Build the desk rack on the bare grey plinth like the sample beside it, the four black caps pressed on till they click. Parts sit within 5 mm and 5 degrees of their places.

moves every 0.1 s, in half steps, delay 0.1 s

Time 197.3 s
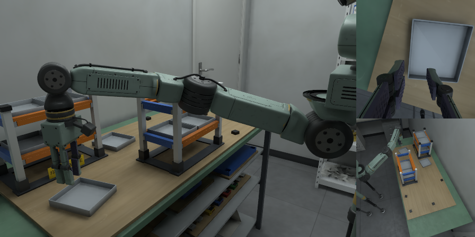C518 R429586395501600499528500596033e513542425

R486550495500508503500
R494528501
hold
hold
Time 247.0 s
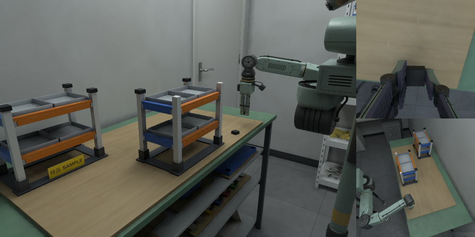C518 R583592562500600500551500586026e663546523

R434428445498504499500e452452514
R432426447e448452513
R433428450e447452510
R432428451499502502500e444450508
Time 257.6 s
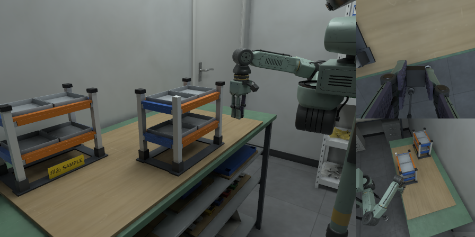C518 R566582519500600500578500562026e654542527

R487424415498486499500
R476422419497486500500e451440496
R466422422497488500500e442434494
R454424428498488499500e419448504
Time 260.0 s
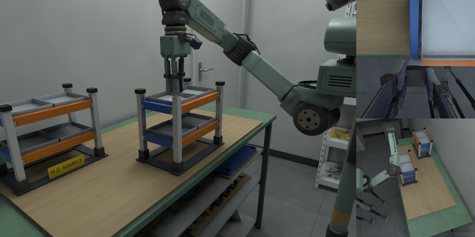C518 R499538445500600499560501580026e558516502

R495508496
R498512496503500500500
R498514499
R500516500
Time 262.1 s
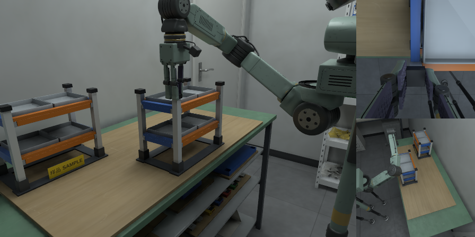C518 R498543445500600500560500580026e557517503

R502502501
R502508501
hold
R500502500500500500515
hold
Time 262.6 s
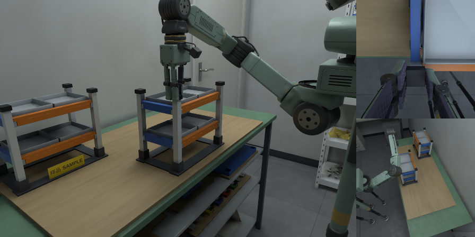C518 R498544445500600500560500580026e557518504

hold
hold
R500496500
R500480500
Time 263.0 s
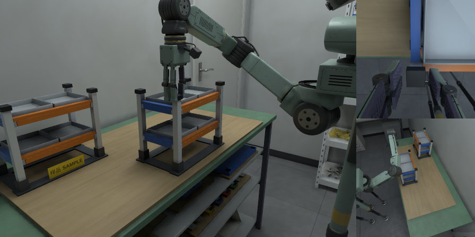C518 R498544445500600500560500580041e557518504

R501464498
R511464488
R525472476500500500519
R544478458
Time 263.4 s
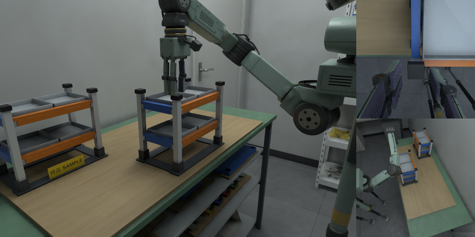C518 R500538443500600500560500580041e558515501

R562482444
R578494436
R583508440e501498498
R580522447e485522504
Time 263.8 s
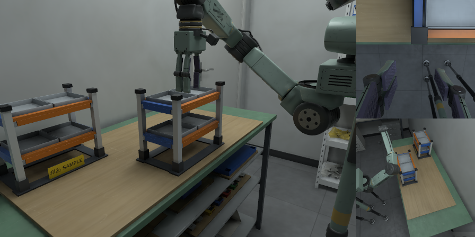C518 R511535434499600500560500580060e559512500

R574530455e479526504
R555524466e489514502
R539514474
R521506486
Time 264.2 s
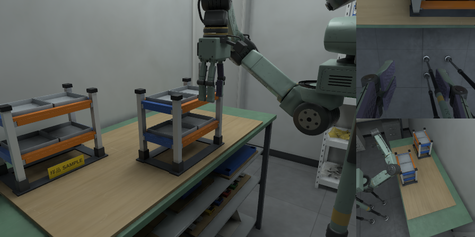C518 R526540424499600500560500580060e557515501

hold
hold
R500500500
hold
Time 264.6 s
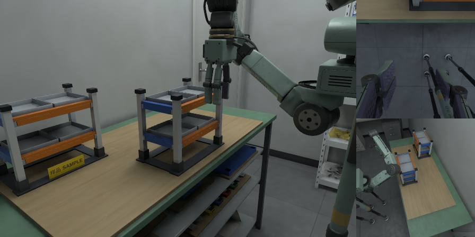C518 R528541423500600500560500580060e557515501

hold
hold
hold
hold
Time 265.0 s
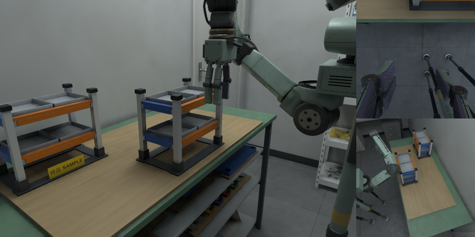C518 R528541422500600500560500580060e557515501

hold
hold
hold
hold
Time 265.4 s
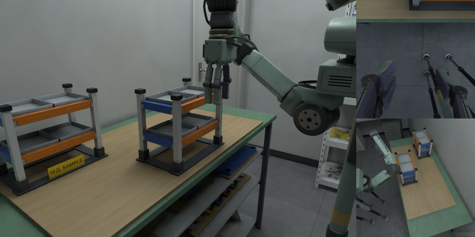C518 R528541422500600500560500580060e557515501

done
